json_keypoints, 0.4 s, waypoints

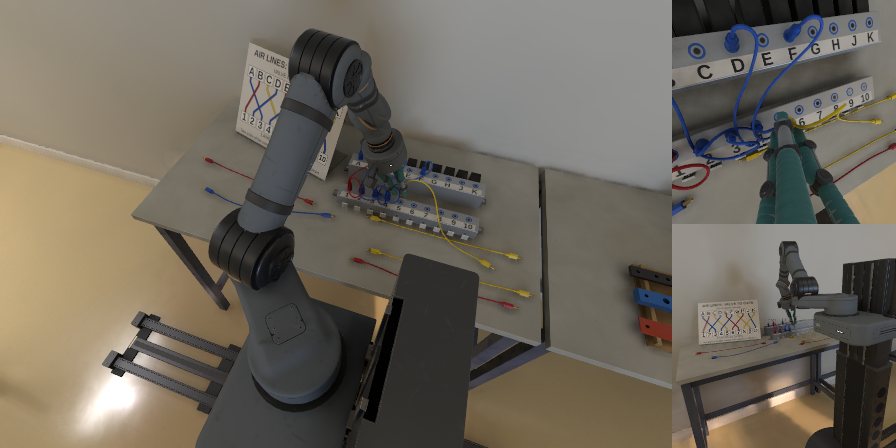R -8 -540 95, -33 -19 -93, -80 -47 38, 17. Base. Camera -36 101 801, 19 -54 -82, -95 -32 0
{"arm": {"points": [31.4, -517.5, 206.2, 7.3, -531.5, 88.1, -22.6, -549.1, 102.2]}, "base": [0.0, 0.0, 0.000]}

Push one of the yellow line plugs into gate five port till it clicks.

{"arm": {"points": [33.9, -518.7, 195.4, -0.4, -534.3, 81.1, -16.3, -543.7, 88.9]}}
